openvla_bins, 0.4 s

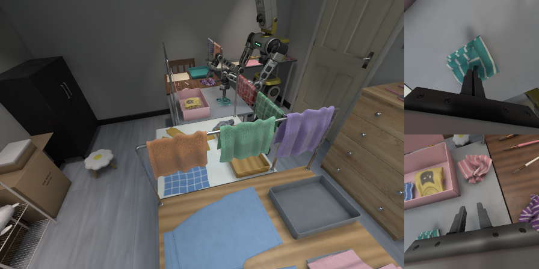R 53 -580 1679, -51 73 45, -20 -61 77, 26. L 207 -361 1575, 4 78 63, 54 -55 64, 2. Base. Camera 1583, -6 -77 -64

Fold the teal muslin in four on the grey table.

128 128 128 128 128 128 59 122 132 120 126 99 107 9 128 128 128
